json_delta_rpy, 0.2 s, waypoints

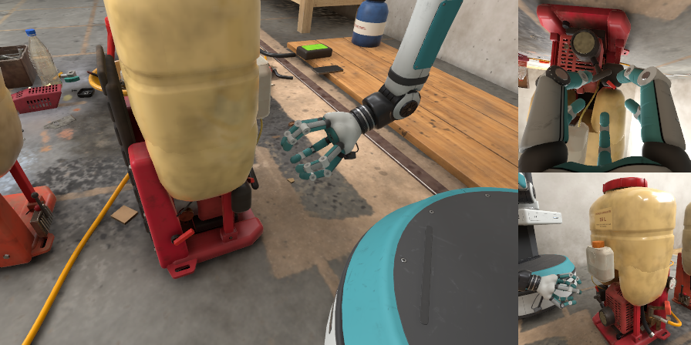R 472 -225 208, 67 58 -47, -20 75 64, 72, tips 0 -43 147, 41 -13 147, 26 36 147, -26 36 147, -40 -13 146. Camera 317 322 621, 32 -71 -63, -90 -43 3

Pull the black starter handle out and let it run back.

{"arm": {"position": {"x": -16.4, "y": -8.9, "z": 14.0}, "rotation": {"roll": 0.1, "pitch": 0.0, "yaw": 0.3}, "thumb": {"thumb_x": 0.0, "thumb_y": 0.3, "thumb_z": 0.0}, "index": {"index_x": -0.5, "index_y": 0.3, "index_z": -0.1}, "middle": {"middle_x": 0.1, "middle_y": -0.1, "middle_z": 0.0}, "ring": {"ring_x": 0.2, "ring_y": -0.3, "ring_z": 0.0}}}
